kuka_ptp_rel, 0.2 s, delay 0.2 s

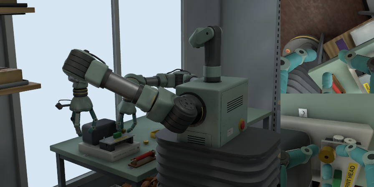R joints 90 31 -87 98 -132 103 68, 558 -120 110, 20 5 -98, -83 54 -14, 32, tips 0 -25 146, 21 12 146, -21 12 147. L joints -53 146 52 98 -86 86 19, 506 213 197, 0 0 -100, 99 -10 0, 42, tips 0 29 147, 25 -14 147, -25 -14 147. Torso joints 305. Base. Camera -575 1279 658, 58 -79 -20, -81 -59 -3

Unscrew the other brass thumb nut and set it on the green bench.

R: PTP_REL {A1 -1.71, A2 -0.23, A3 2.23, A4 -0.01, A5 -2.32, A6 2.00, A7 12.12}
R: GRIP(32.6)
L: GRIP(42.0)
